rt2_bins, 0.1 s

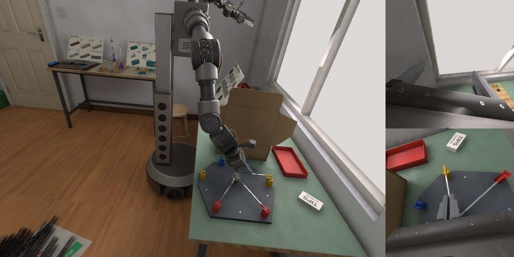R 335 -747 837, 66 -4 -75, -6 -100 0, 3. L 508 349 1338, 93 -17 -34, -25 -95 -21, 110. Base. Camera 66 -1347 1395, 3 85 -52, 100 1 7

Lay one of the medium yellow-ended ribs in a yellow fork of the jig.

0 128 128 126 128 128 128 255 128 128 128 128 128 128 0 128 128 128
